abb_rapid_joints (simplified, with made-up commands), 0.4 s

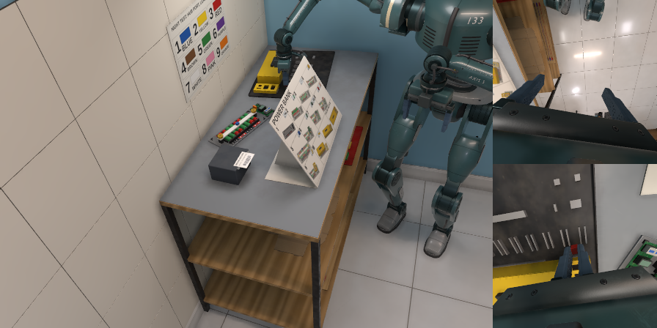R joints 37 108 -73 97 102 -55 48, 246 -605 60, 0 -1 -100, 87 49 -1, 12. L joints 86 26 -75 106 90 -104 79, 411 67 223, 0 0 -100, 0 100 0, 110. Torso joints 418. Base. Camera 1458 401 1044, -49 -55 -68, -66 74 -13
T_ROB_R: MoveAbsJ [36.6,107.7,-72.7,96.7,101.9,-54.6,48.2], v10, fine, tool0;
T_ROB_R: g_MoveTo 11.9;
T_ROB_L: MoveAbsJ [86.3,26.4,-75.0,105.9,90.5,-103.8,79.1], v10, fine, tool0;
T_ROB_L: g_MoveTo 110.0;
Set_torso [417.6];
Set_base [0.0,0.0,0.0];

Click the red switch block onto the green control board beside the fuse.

T_ROB_R: MoveAbsJ [40.1,96.0,-55.1,83.2,96.4,-75.7,19.9], v300, fine, tool0;
T_ROB_R: g_MoveTo 7.7;
T_ROB_L: MoveAbsJ [86.3,26.4,-75.0,105.8,90.5,-103.8,79.1], v10, fine, tool0;
